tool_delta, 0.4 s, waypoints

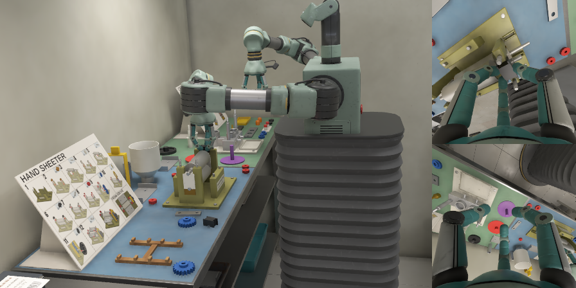R 143 400 2056, 1 100 -1, -32 0 -95, 40, tips 0 -36 147, 21 12 147, -21 13 146. L -78 515 1743, -2 100 4, 25 -4 97, 20, tips 0 25 148, 12 -9 147, -11 -9 147. Base. Camera 669, -2 28 96, 100 7 0

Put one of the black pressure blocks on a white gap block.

R500500500500500500499t500500500i500500500m500500500 L500499510500500500485t500481491i493512494m508513493 B500500500
